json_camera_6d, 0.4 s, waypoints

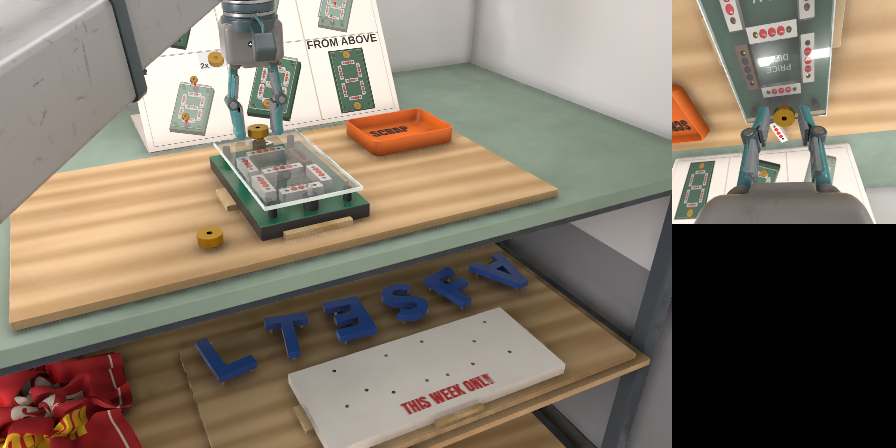R -103 -132 813, 1 88 48, -95 17 -28, 37. Base. Camera 347, -1 -88 -48
{"arm": {"position": [-0.103, -0.132, 0.813], "rotation": [0.325, 0.452, -0.831, -0.946, 0.169, -0.278], "gripper": 0.037}, "base": [0.000, 0.000, 0.000]}

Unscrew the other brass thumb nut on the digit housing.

{"arm": {"position": [-0.103, -0.131, 0.813], "rotation": [0.691, 0.340, -0.638, -0.723, 0.343, -0.600], "gripper": 0.018}, "base": [-0.001, 0.000, 0.000]}
